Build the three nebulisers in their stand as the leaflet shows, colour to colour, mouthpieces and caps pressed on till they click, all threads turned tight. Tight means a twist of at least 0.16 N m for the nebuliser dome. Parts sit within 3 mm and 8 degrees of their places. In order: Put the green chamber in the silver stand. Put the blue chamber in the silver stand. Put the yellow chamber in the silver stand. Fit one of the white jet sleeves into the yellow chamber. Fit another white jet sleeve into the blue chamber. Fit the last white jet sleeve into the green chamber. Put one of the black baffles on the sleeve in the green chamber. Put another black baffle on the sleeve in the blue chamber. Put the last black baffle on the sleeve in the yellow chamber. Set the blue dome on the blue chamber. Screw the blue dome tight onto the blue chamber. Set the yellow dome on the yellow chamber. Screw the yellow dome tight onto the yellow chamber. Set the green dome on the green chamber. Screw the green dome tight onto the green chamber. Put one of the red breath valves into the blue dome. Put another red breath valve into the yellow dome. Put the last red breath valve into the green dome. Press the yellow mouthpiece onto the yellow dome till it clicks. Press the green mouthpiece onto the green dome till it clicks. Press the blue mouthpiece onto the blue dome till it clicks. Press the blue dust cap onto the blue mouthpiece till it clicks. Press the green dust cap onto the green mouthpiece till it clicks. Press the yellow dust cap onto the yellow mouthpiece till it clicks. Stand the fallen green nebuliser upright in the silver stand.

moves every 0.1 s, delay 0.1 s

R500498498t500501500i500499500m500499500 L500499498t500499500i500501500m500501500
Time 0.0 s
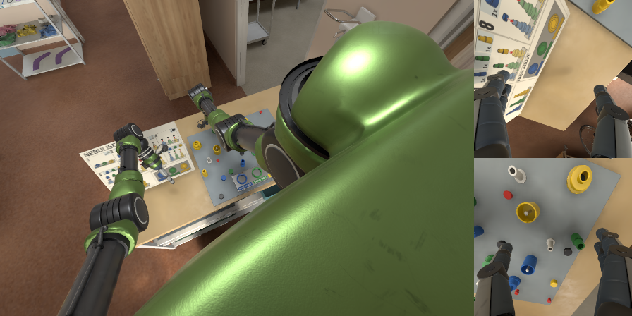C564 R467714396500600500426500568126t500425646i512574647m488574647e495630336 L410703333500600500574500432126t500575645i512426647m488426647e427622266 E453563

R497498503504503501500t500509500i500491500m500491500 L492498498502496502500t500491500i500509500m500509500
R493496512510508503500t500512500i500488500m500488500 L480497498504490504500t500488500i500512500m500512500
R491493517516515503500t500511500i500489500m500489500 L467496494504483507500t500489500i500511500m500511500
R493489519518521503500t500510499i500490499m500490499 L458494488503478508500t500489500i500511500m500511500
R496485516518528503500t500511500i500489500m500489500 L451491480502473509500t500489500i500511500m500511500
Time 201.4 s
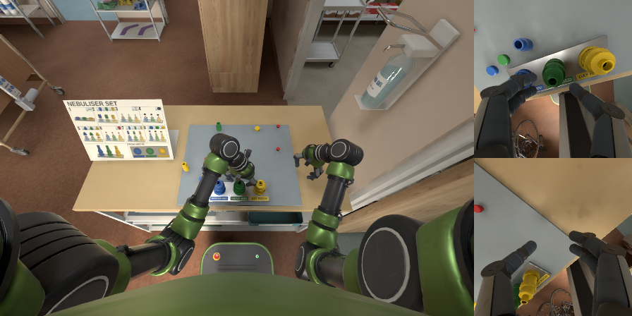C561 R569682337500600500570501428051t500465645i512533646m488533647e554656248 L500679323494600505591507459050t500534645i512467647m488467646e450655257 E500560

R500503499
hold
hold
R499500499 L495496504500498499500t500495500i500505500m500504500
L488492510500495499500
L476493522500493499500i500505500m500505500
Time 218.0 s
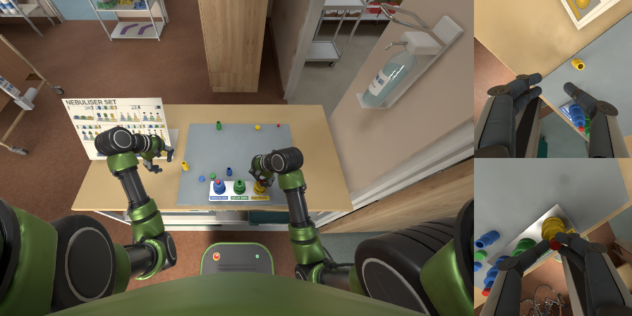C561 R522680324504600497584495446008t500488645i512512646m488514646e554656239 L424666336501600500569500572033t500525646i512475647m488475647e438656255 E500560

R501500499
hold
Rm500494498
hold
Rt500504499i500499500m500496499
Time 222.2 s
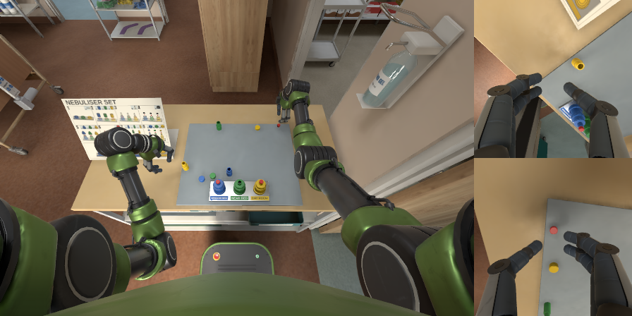C561 R554687416500600497521497402033t500474645i512525646m488524646e555624314 L424666336501600500569500572033t500525646i512475647m488475647e438656254 E500560

R501529499t500501500i500499500m500499500
R502535499t500503500i500498500m500498500
R501533499i500498500m500498500
R501525499t500504500i500491500m500496500
R500515498t500504500i500496500m500496500
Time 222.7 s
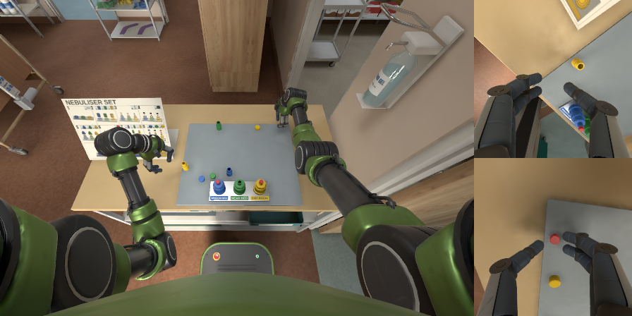C561 R554699416500600497521497402028t500477645i512523646m488522646e555621316 L424666336501600500569500572033t500525646i512475647m488475647e438656254 E500560

Rt500504500i500496500m500496500
R500502498t500504500i500496500m500496500
Rt500504500m500496500
Rt500504500i500496500m500496500
Rt500504500i500496500m500496500
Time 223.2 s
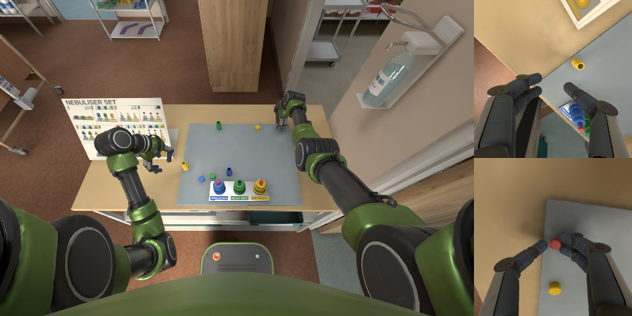C561 R554701417500600497521497402015t500483645i512515646m488516646e555620318 L424666336501600500569500572033t500525646i512475647m488475647e438656254 E500560

Rt500504500i500496500m500496500
Rt500504500i500496500m500496500
Rt500501500i500499500m500501500
Rt500503499i500498499m500498499
Rt500506497i500496498m500495498
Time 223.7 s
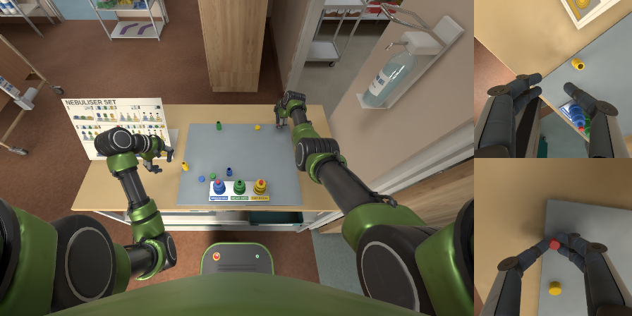C561 R554701417500600497521497402010t500486646i512513647m488514647e555619318 L424666336501600500569500572033t500525646i512475647m488475647e438656254 E500560

Rt500508496i500494497m500493497
Rm500494498
Ri500494498m500493498
hold
Rt500506498
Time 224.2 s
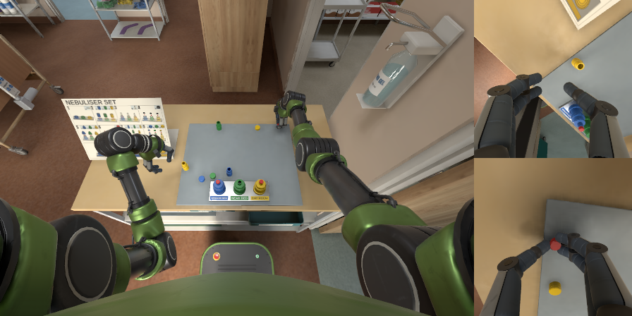C561 R554702417500600497521497402007t500488644i512512646m488513646e555620318 L424666336501600500569500572033t500525646i512475647m488475647e438656254 E500560

hold
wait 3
R500498498
hold
hold
hold
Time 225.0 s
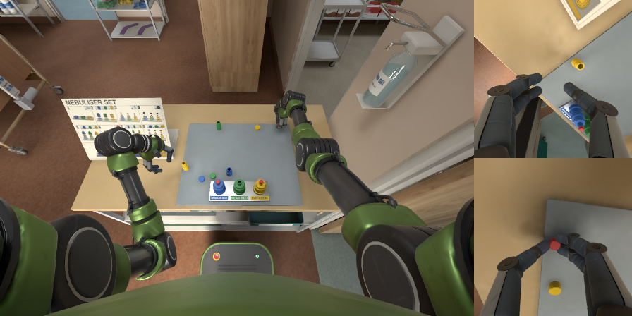C561 R554701416500600497521497402007t500488645i512511646m488513646e555620318 L424666336501600500569500572033t500525646i512475647m488475647e438656254 E500560

R500489497500499500500
R499479495500497500500
R495464489500495500500
R490453480500493500500
R482450467500492500500
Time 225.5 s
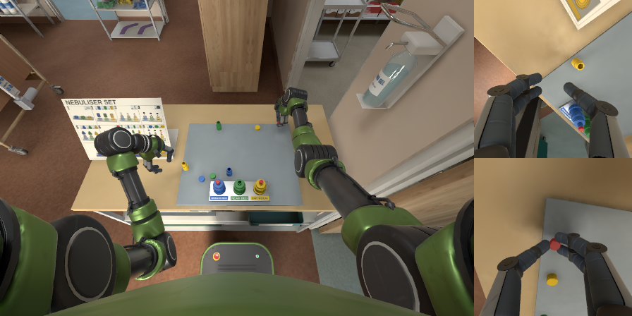C561 R554694415500600497525497403007t500488645i512511646m488513646e555624314 L424666335501600500569500572033t500525646i512475647m488475647e438656254 E500560

R475453456500491500500
R470461446499490500500
R467469441499489500500
R464477438499488500500
R463483436499488500500
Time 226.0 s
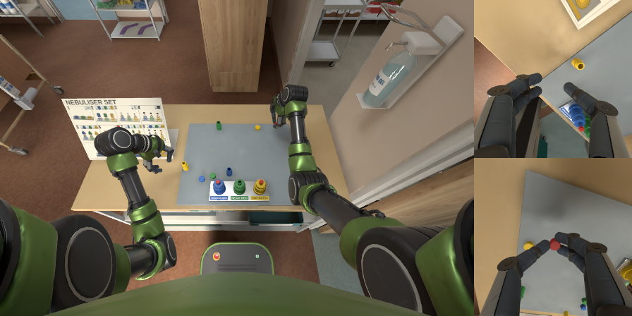C561 R543678397501600498537498407007t500488645i512511646m488513646e552638299 L424666336501600500569500572033t500525646i512475647m488475647e438656254 E500560

R462489435499488500500
R462492434499488500500
R462495434499487500500
R462496434499487500500
R462498435499487500500
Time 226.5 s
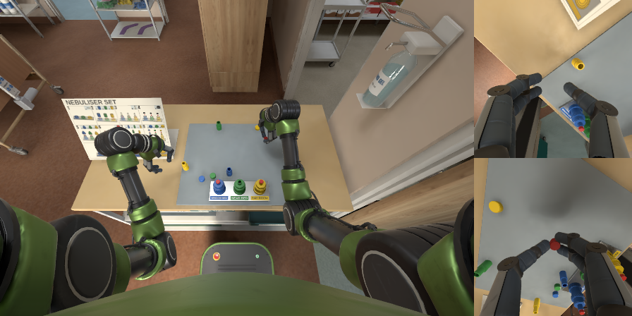C561 R528674372502600498552497415007t500488645i512511646m488513646e548649280 L424666336501600500569500572033t500525646i512475647m488475647e438656255 E500560

R462498435499487500500
R462499435499487500500
R462498435499488500500
R463499435498488500500
R463499436499489500500
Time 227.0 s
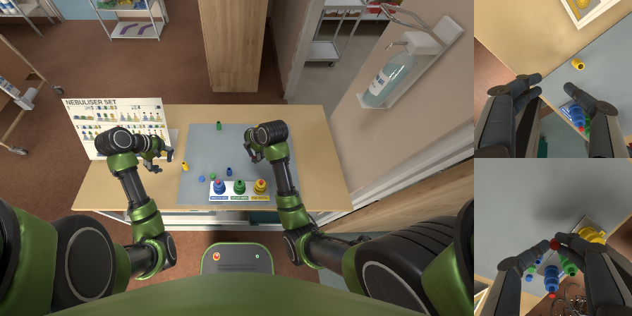C561 R513674346503600498566497425007t500488645i512511646m488513646e547655262 L424666336501600500569500572033t500525646i512475647m488475647e438656255 E500560

R467501441499490500500
R471504448499491500500
R479507461499491501500m500493497
R486509474499492501500
R492508485
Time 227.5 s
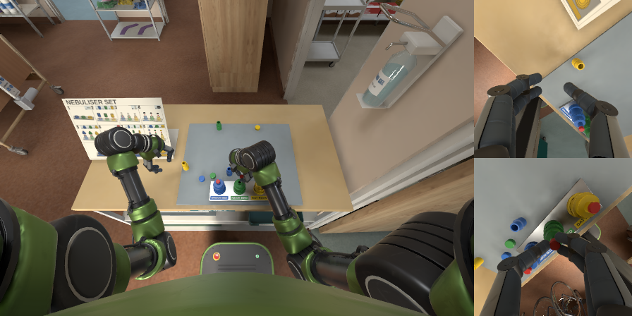C561 R501675326504600498576496435007t500488645i512511646m488513646e550656249 L424666336501600500569500572033t500525646i512475647m488475647e438656255 E500560

hold
hold
hold
hold
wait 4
R501500500
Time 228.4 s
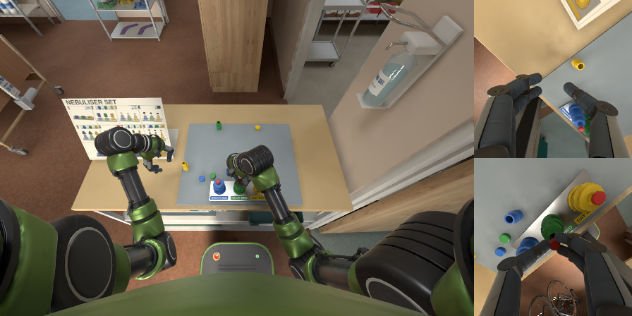C561 R500677324503600497578496437007t500487645i512511646m488512646e551657246 L424666336501600500569500572033t500525646i512475647m488475647e438656255 E500560

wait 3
R501500499501500499500
R501501500505500497500
R502502501510500494500
R502503502512500493500
R501505502
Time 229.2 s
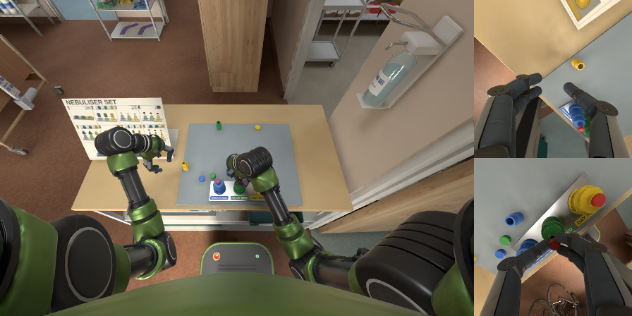C561 R500677324506600501578496437007t500487645i512511646m488512646e552657245 L424666336501600500569500572033t500525646i512475647m488475647e438656255 E500560

R501506501505500497500
R501507500
R501508499
R501507499
R501499499
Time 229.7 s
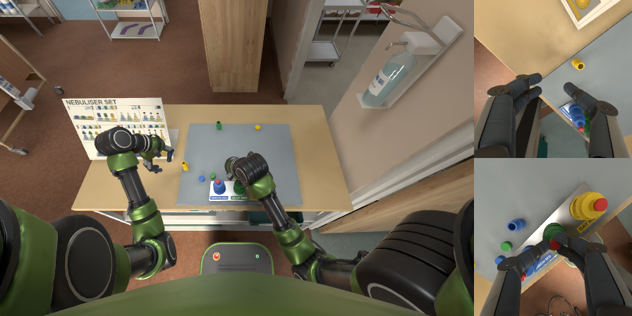C561 R500679325510599509578498437007t500487645i512511646m488512646e553657243 L424666336501600500569500572033t500525646i512475647m488475647e438656255 E500560

hold
hold
hold
hold
hold
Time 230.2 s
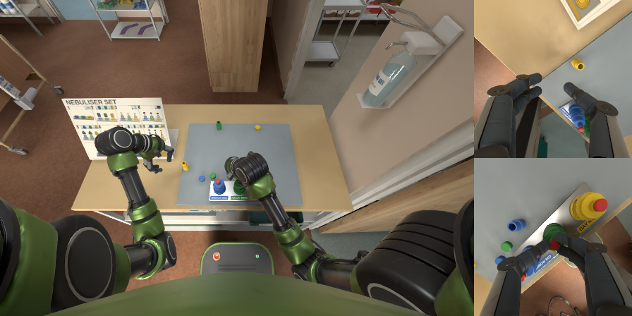C561 R500679325511599509578497437007t500488645i512511646m488512646e553657243 L424666336501600500569500572033t500525646i512475647m488475647e438656255 E500560

R500497498
R500494499
R500491499
R501491499
hold
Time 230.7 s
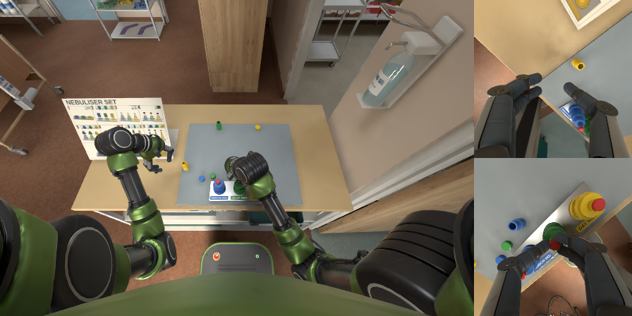C561 R500678325511599509578497437007t500488645i512511646m488513646e553657244 L424666336501600500569500572033t500525646i512475647m488475647e438656255 E500560

R501496499
hold
hold
hold
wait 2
R500501499498500502500
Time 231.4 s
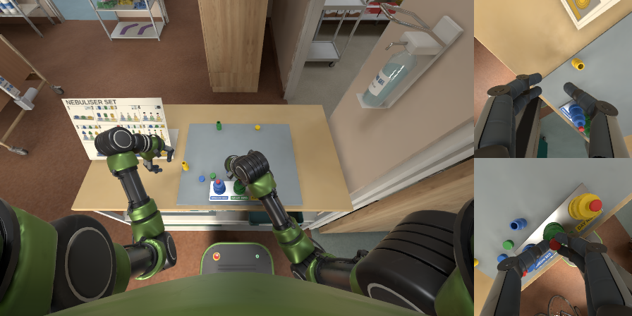C561 R500676325511599509578497437007t500488645i512511646m488513646e553657244 L424666336501600500569500572033t500525646i512475647m488475647e438656255 E500560

R499503499494500504500
R499505499491500506500
R499506499490500506500
R499506499492500505500
R500506499
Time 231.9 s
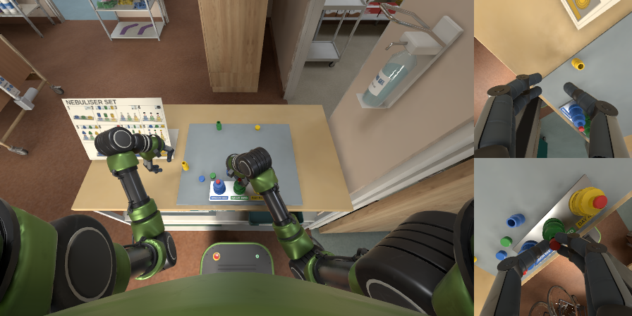C561 R500678325505600500578496437007t500488645i512511646m488513646e552657246 L424666336501600500569500572033t500525646i512475647m488475647e438656255 E500560

R500507498
R500507498
R500507498
hold
hold
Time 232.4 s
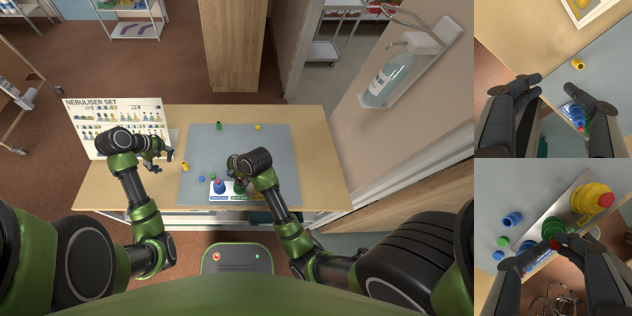C561 R500681324503600497578496437007t500488645i512511646m488513646e552657246 L424666336501600500569500572033t500525646i512475647m488475647e438656255 E500560

hold
Rt500505499i500496499
Rt500502499i500498499m500497499
Rt500499500i500501500m500501500
Rt500498500i500502500m500502500
Rt500497500i500503500m500503500
